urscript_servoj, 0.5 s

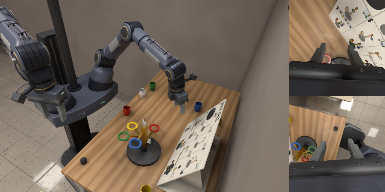R joints -45 12 -52 83 -10 87 54, 422 -300 359, 0 0 -100, -87 -50 0, 54. L joints -19 50 -16 57 -21 73 75, 634 189 213, 12 21 -97, 88 -48 0, 54. Torso joints 580. Base. Camera 956 -454 816, -51 60 -61, 75 66 2
servoj([-0.7928, 0.2079, -0.9138, 1.4545, -0.1830, 1.5199, 0.9508]) # right
rq_move(130) # right
servoj([-0.3264, 0.8800, -0.2795, 0.9935, -0.3710, 1.2656, 1.3059]) # left
rq_move(129) # left
set_torso([0.580])
set_base([0.000, 0.000, 0.0000])

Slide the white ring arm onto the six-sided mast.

servoj([-0.1639, 0.8033, -0.3217, 1.0493, -0.4773, 1.0623, 1.0244]) # left
set_base([0.000, 0.000, 0.0003])
